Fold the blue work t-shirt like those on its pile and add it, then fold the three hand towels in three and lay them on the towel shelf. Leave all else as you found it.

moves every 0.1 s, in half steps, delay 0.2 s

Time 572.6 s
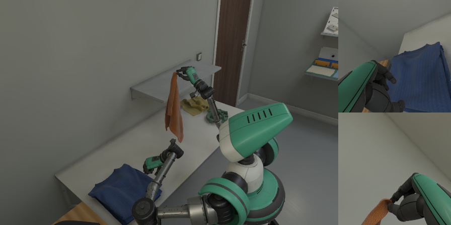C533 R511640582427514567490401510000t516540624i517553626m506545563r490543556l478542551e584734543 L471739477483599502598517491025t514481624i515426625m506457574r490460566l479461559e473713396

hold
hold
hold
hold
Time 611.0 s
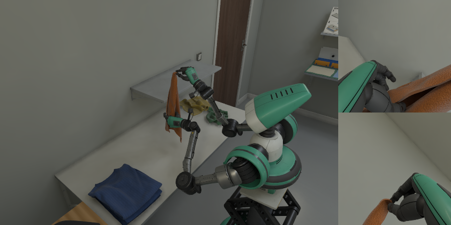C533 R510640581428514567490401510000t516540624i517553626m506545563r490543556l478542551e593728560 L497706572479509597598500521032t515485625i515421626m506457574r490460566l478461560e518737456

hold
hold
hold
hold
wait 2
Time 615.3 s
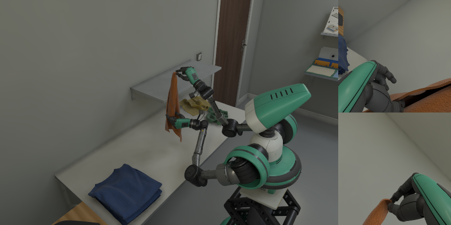C533 R510640581428514567490401510000t516540624i517553626m506545563r490543556l478542551e593729560 L498705569436486576576500565024t515480625i515425626m506457574r490460566l478461560e531743474

L506500501t500495500i500507500
L506500503t500495500i500507500
Lt500495500i500507500
L504498504t500495500i501507500
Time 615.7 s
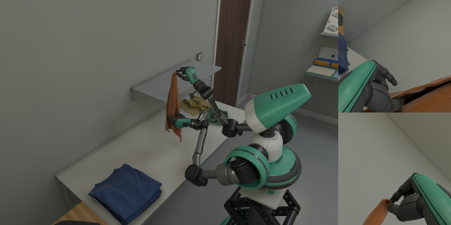C533 R510640581428514567490401510000t516540624i517553626m506545563r490543556l478542551e593729560 L499705570436486576576500565015t515475625i515432626m506457574r490460566l478461560e531743475

L504498504t500495500i501507500
L504500504t500494500i501507500
L504500502t500494500i501507500
L504500502t500494500i501507499
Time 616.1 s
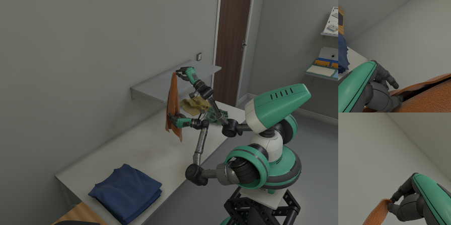C533 R510640581428514567490401510000t516540624i517553626m506545563r490543556l478542551e593729560 L500705571436486576576500565004t515468625i516441626m506457574r490460566l478461560e532743476

L506500503t500494499i501507498
Lt500493499i501507498
L504500504i500504499
L504500504t500488496i501512496m500500499r500500499l500500499
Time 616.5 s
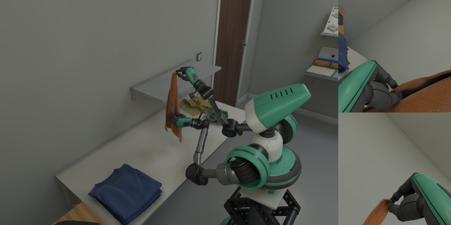C533 R510640581428514567490401510000t516540624i517553626m506545563r490543556l478542551e593729560 L501705571436486576576500565000t516463625i517446626m506457574r490460566l478461560e532743476

Lt502478492i504522491m500500497r500500497l501500497
Lt503471487i506529486
Lm500500497r500500497l501499497
Lm500500497r500500497l501500497
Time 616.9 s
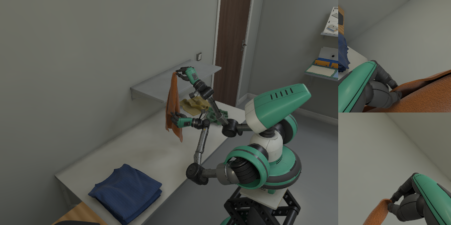C533 R510640581428514567490401510000t516540624i517553626m506545563r490543556l478542551e593729560 L502705572436486576576500565000t516462625i516447626m506457573r490460565l478461559e533743477

Lm500500497r500500497
Lm500500497r500500497l500500498
Lm500500497r500500497l500500498
Lm500500497l500500498
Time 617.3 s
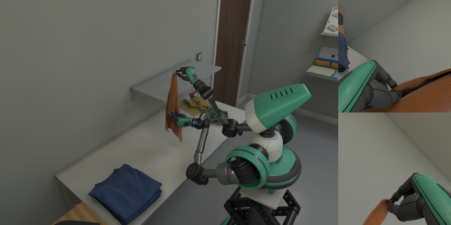C533 R510640581428514567490401510000t516540624i517553626m506545563r490543556l478542551e593729560 L501705572436486576576500565000t516460625i516448626m506457569r490460561l479461555e533743477

Lm500500497r500499497l500499498
Lm500500497
Lm500499498l500499499
L495496492500502498500m500499498r499499499l500499499
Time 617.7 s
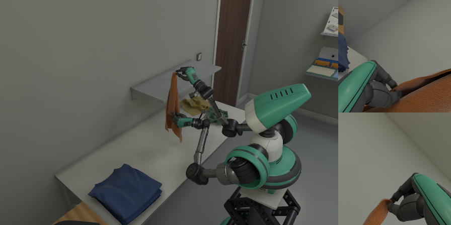C533 R510640581428514567490401510000t516540624i517553626m506545563r490543556l478542551e593729560 L501705572436486576576500565000t516460625i516448626m506457566r490460558l479460553e533743477

L490492483498506496500m500499499
L484486473494510497500r499498499l500499499
L479482466494512497500
L477480462493514495500e470498451
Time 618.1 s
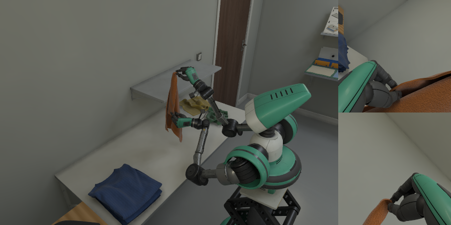C533 R510640581428514567490401510000t516540624i517553626m506545563r490543556l478542551e593729560 L501705570437487577578500563000t516460625i516448626m506455563r490459556l478459551e532744475

L476478460492514495500e469494449
L474478460492514495500e473494448
L477480462493514495500e477494450
L479482466494512497500
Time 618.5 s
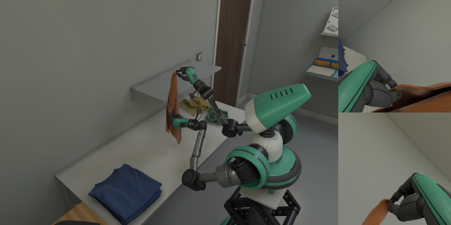C533 R510640581427514567490401510000t516540624i517553626m506545563r490543556l478542551e593729560 L496701563445493583583500556000t516460625i516448626m506455563r490457556l478458551e526743465

L483486471494508497500
L490492483496506498500
L497496494
hold
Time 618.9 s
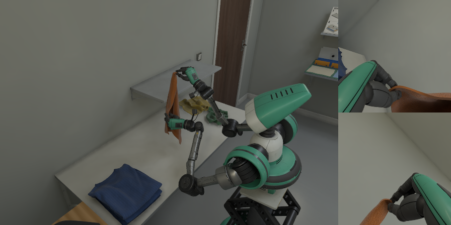C533 R510640581427514567490401510000t516540624i517553626m506545563r490543556l478542551e593728560 L492698556452499588588500548000t516460625i516448626m506455563r490457556l478458551e522742456

hold
hold
hold
hold
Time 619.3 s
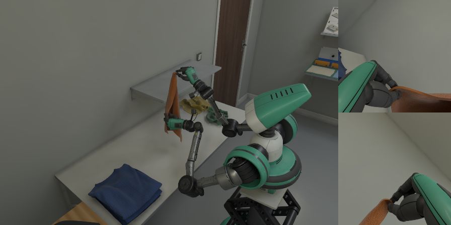C533 R510640581428514567490401510000t516540624i517553626m506545563r490543556l478542551e593728560 L492697556453500588588500547000t516460625i516448626m506455563r490457556l478458551e522742455

hold
hold
hold
hold
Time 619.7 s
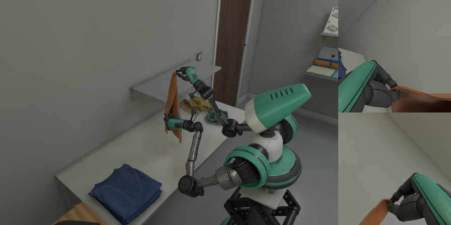C533 R510640581428514567490401510000t516540624i517553626m506545563r490543556l478542551e593728560 L491697555453500588588500547000t516460625i516448626m506455563r490457556l478458551e522742455

hold
hold
hold
hold
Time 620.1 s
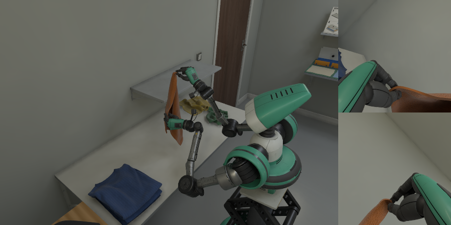C533 R510640581428514567490401510000t516540624i517553626m506545563r490543556l478542551e593728560 L491697556453500588588500547000t516460625i516448626m506455563r490457556l478458551e522742455

hold
hold
hold
hold
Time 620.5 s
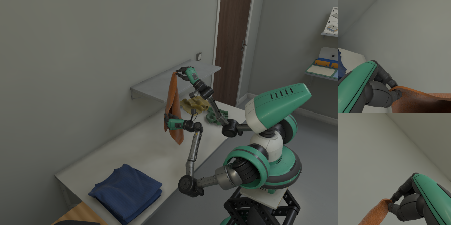C533 R510640581428514567490401510000t516540624i517553626m506545563r490543556l478542551e593728560 L492697556453500588588500547000t516460625i516448626m506455563r490457556l478458551e522742455

hold
hold
hold
hold
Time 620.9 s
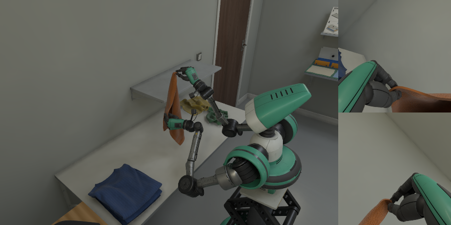C533 R510640581428514567490401510000t516540624i517553626m506545563r490543556l478542551e593728560 L492697556453500588588500547000t516460625i516448626m506455563r490457556l478458551e522742455

hold
hold
hold
hold
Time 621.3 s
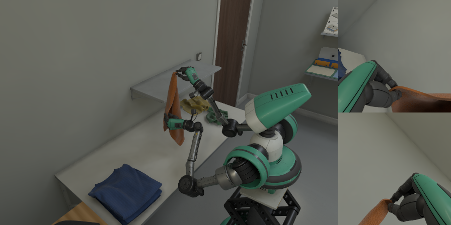C533 R510640581428514567490401510000t516540624i517553626m506545563r490543556l478542551e593728560 L492697556453500588588500547000t516460625i516448626m506455563r490457556l478458551e522742455

hold
hold
hold
hold
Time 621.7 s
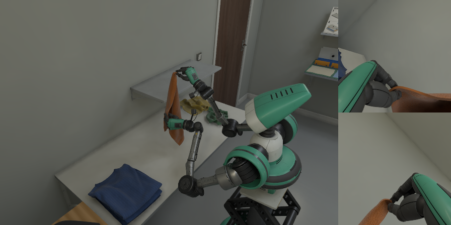C533 R510640581428514567490401510000t516540624i517553626m506545563r490543556l478542551e593728560 L492697556453500588588500547000t516460625i516448626m506455563r490457556l478458551e522742455

hold
hold
hold
hold
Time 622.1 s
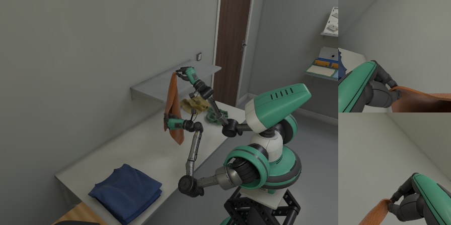C533 R510640581428514567490401510000t516540624i517553626m506545563r490543556l478542551e593728560 L492697556453500588588500547000t516460625i516448626m506455563r490457556l478458551e522742455

hold
hold
hold
hold
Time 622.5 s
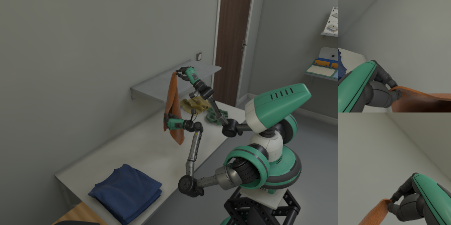C533 R510640581428514567490401510000t516540624i517553626m506545563r490543556l478542551e593728560 L492697556453500588588500547000t516460625i516448626m506455563r490457556l478458551e522742455

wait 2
L500498498
R504500502e505498510 L500496498496500502500
R508500505498498498500e510496519 L500494496492502505500
R513500509498498496500e512494525 L502492496491504509500
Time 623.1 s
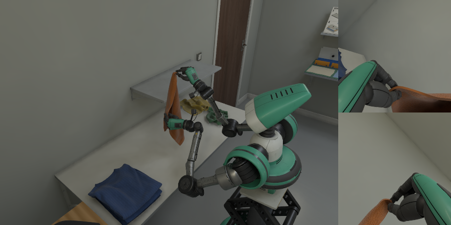C533 R510640581428514567490401510000t516540624i517553626m506545563r490543556l478542551e593728560 L491697555453500588588500547000t516460625i516448626m506455563r490457556l478458551e522742455

R515500511498498496500e514494527 L502490496489504511500
R517502513498496496500e517494529 L502490496487504511500
R517502513495496494500e519492528 L499488494485504511500
R520502516495496494500e521492528 L499486494483504514500
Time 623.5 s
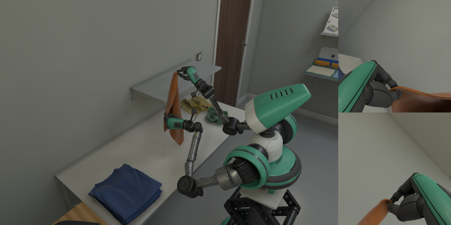C533 R512640583427516566488401511000t516540624i517553626m506545563r490543556l478542551e596727565 L492696555455503589589508545000t516460625i516448626m506455563r490457556l478458551e520741453

R520502516495496494500e521492528 L501484494481506516500
R522506518495496494500e523494530 L501484494481506516500
R522506516495496494500e525492532 L501482494481506516500
R524506518495496494500e531490533 L499480494479506516500
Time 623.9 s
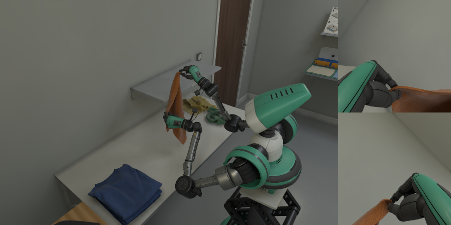C533 R516641586426521564483402513000t516540624i517553626m506545563r490543556l478542551e600726571 L492694554457510590589522541000t515460624i516448626m506455563r490457556l478458551e517737449

R524508518495496492500e529494530 L499478492478506518500
R526508518495496492500e524500522 L501476492478506520500
R524512518493494493500e522504516 L501478492478506518500
R524512518493494493500 L501472494478508518500
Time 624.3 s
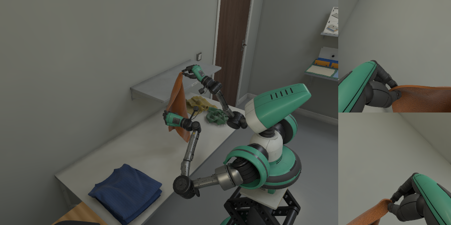C533 R520643589425527561479404516000t516540624i517553626m506545563r490543556l478542551e606725577 L492690552459518589587538532000t515460624i516448626m506455563r490457556l478458551e514732445

R524514520495496492500 L501472494478508520500
R526514518495496492500 L503472494476508520500
R526514518493494493500 L504470496476506520500
R524516516493494493500 L504468498476506520500e487462487
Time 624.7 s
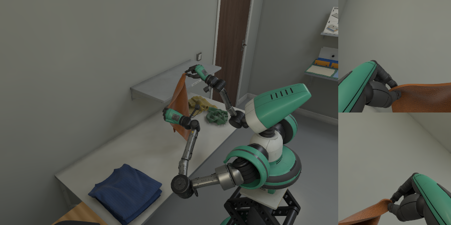C533 R525646593425533557473406519000t516540624i517553626m506545563r490543556l478542551e610726581 L492685551460527588582554520000t515459624i517448626m506455563r490457556l478458551e512727441

R522518518495496492500 L504470498476506520500e489462485
R522518516495496492500 L504470498476508520500e491464487
R521514514495494492500 L506470497478508518500e493466491
R521516514493494493500 L508470499478508518500
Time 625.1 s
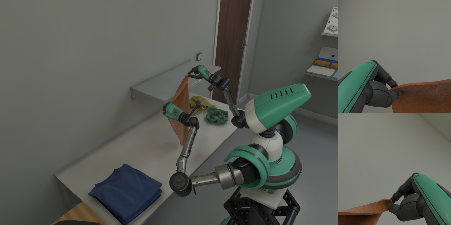C533 R530650597425539553467408521000t516540624i517553626m506545563r490543556l478542551e615727583 L493680550459536584573568506000t514459624i517449626m506455563r490457556l478458551e509719438

R519516514493496493500 L508468499478506518500
R517518513495496492500 L508472501478506518500
R517514511495496492500 L508472503478506518500
R517514509495496492500 L508474503480506518500
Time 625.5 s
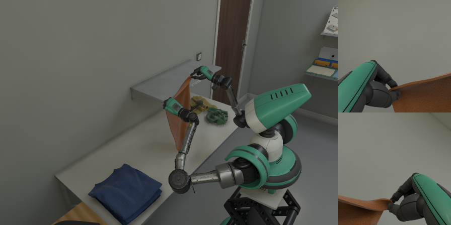C533 R534654600425545548461411524000t516540624i517553626m506545563r490543556l478542551e619728585 L494674550458544579563577491000t514459624i517449626m506455563r490457556l478458551e508712437

R515514507495496494500 L508474503480506518500
R515512507495496494500 L508476503481506516500
R513512507495496494500 L508476503481506514500
R513510507495496494500 L508480503483506514500
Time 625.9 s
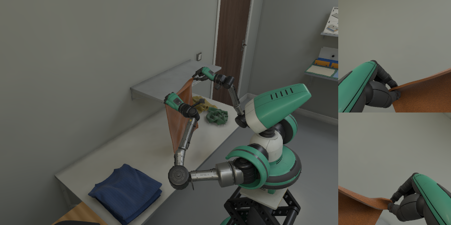C533 R537658601426550544456414525000t516540624i517553626m506545563r490543556l478542551e623729586 L495669551455551573552582476000t513459624i517449626m506455563r490457556l478458551e507707438

R511510507495496494500 L508482503485506513500e500472502
R508508505497496494500 L506484503487504513500
R508506503498498496500 L506484501487504511500
R508506503498498496500 L506486501489504509500
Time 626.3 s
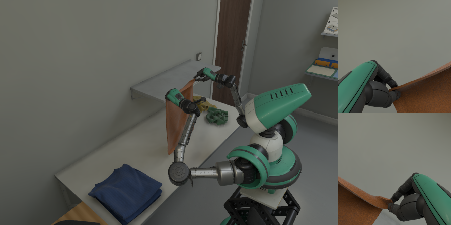C533 R540660603427555541452416526000t516540624i517553626m506545563r490543556l478542551e625730587 L497665551452555569543583463000t513459624i517449626m506455563r490457556l478458551e507702438

R506504503498498496500 L506488501491502507500
L504494502494502505500
R502500500
hold
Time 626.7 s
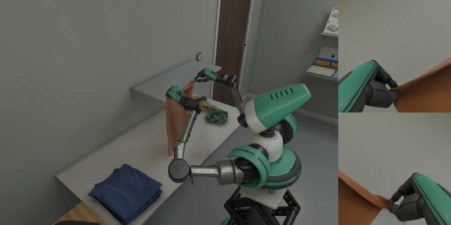C533 R541662603428557538449418527000t516540624i517553626m506545563r490543556l478542551e627729588 L498662552450557565536582455000t512459624i517449626m506455563r490457556l478458551e507698439

hold
L500498498
hold
L500498498
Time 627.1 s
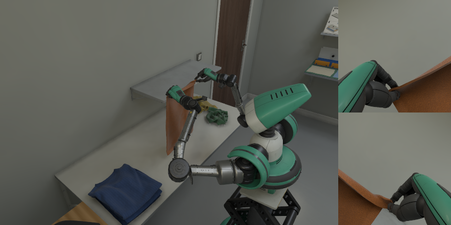C533 R541662603428558538449418527000t516540624i517553626m506545563r490543556l478542551e627730588 L498662552450557565535582455000t512459624i517449626m506455563r490457556l478458551e507698439

hold
hold
hold
hold
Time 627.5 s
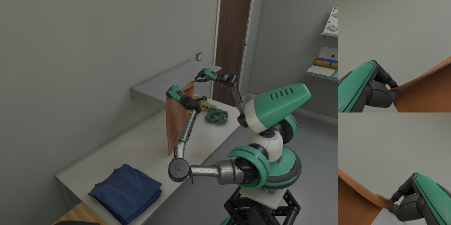C533 R541662603428558538449418527000t516540624i517553626m506545563r490543556l478542551e627730588 L498662552450557565535582455000t512459624i517449626m506455563r490457556l478458551e507698439

hold
hold
hold
hold
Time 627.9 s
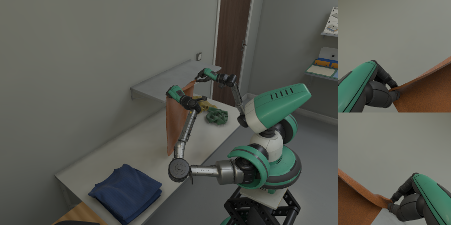C533 R541662603428558538449418527000t516540624i517553626m506545563r490543556l478542551e627730588 L498662552450557565535582455000t512459624i517449626m506455563r490457556l478458551e507698439

hold
hold
hold
hold
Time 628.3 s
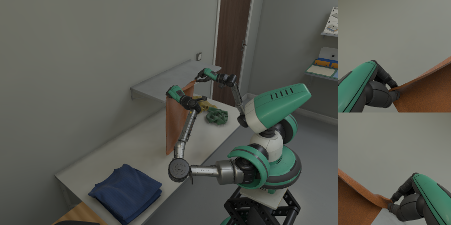C533 R541662603428558538449418527000t516540624i517553626m506545563r490543556l478542551e627730588 L498662552450557565535582455000t512459624i517449626m506455563r490457556l478458551e507698439

hold
hold
hold
hold
